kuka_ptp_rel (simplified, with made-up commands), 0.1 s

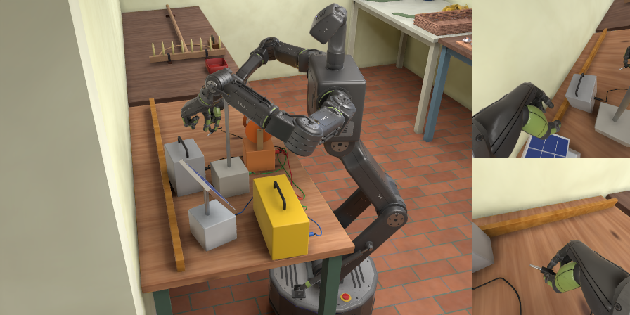R joints 89 56 -103 115 -126 55 -70, 500 -173 922, 2 50 -86, 87 -43 -23, 1, tips 16 36 123, 16 58 124, 7 45 63, -10 43 56, -22 42 51. L joints 115 63 -91 96 103 -72 18, 503 270 1169, -6 -17 -98, -94 35 0, 16, tips 15 -25 124, 15 -69 126, 7 -43 74, -10 -41 66, -21 -39 59. Torso joints 426. Base. Camera 331 1621 1891, 3 -85 -53, -100 -2 -3

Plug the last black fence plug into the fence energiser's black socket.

R: PTP_REL {A1 0.31, A2 0.82, A3 0.02, A4 1.10, A5 0.79, A6 -0.02, A7 -1.32}
R: GRIP(0.5)
L: GRIP(15.5)
